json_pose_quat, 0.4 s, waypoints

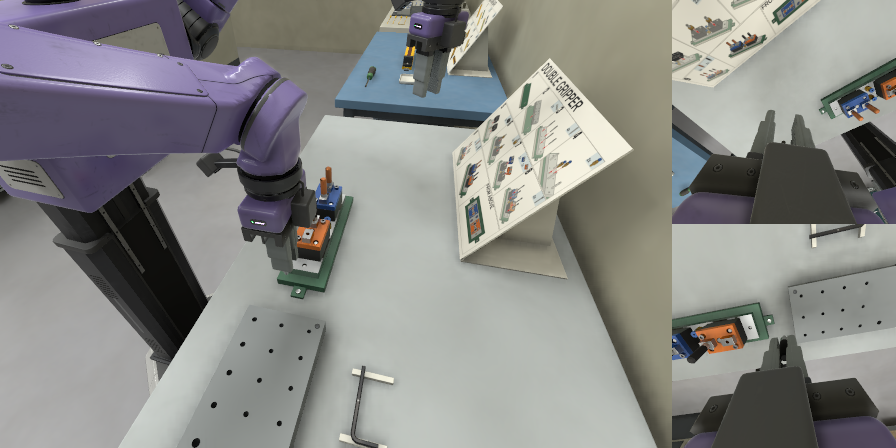R 430 -147 138, 0 -1 -100, 4 -100 1, 12. L 580 246 252, 0 0 -100, -67 -75 0, 26. Base. Camera 580 -408 471, -20 71 -68, 96 27 0
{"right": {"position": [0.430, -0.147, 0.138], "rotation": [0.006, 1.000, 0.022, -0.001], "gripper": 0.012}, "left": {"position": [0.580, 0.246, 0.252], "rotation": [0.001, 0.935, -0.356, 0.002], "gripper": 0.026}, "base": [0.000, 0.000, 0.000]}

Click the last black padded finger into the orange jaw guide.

{"right": {"position": [0.426, -0.054, 0.150], "rotation": [0.001, 1.000, 0.022, -0.001], "gripper": 0.000}, "left": {"rotation": [0.002, 0.935, -0.356, 0.002]}}
